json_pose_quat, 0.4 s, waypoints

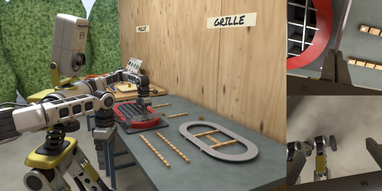R 328 -280 156, 0 0 -100, 0 -100 0, 110. L 362 271 101, 0 0 -100, 53 -85 0, 2. Base. Camera 589 -948 569, -18 95 -27, 98 18 -4
{"right": {"position": [0.328, -0.280, 0.156], "rotation": [0.001, -1.000, 0.000, 0.000], "gripper": 0.110}, "left": {"position": [0.362, 0.271, 0.101], "rotation": [0.002, 0.961, 0.278, 0.001], "gripper": 0.002}, "base": [0.000, 0.000, 0.000]}

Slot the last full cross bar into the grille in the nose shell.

{"right": {"rotation": [0.000, -1.000, 0.000, 0.000]}, "left": {"position": [0.298, 0.385, 0.089], "rotation": [-0.001, 0.960, 0.278, 0.000], "gripper": 0.000}}
